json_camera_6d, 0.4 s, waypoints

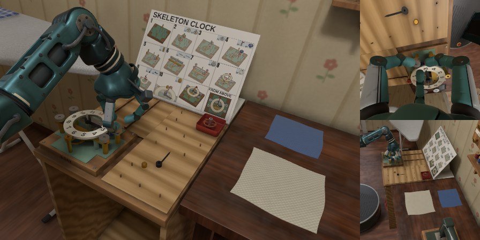R -148 10 652, -10 80 59, -93 13 -33, 24, tips 0 -20 136, 18 10 136, -18 10 136. Base. Camera 1263, 9 -81 -58
{"arm": {"position": [-0.148, 0.010, 0.652], "rotation": [0.346, 0.578, -0.739, -0.933, 0.132, -0.334], "gripper": 0.024, "thumb": [0.000, -0.020, 0.136], "index": [0.018, 0.010, 0.136], "middle": [-0.018, 0.010, 0.136]}, "base": [0.000, 0.000, 0.000]}

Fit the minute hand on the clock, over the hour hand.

{"arm": {"position": [-0.051, 0.094, 0.661], "rotation": [0.040, 0.587, -0.809, -0.995, -0.048, -0.084], "gripper": 0.024, "thumb": [0.000, -0.020, 0.136], "index": [0.017, 0.010, 0.136], "middle": [-0.018, 0.010, 0.136]}, "base": [0.000, 0.000, 0.000]}
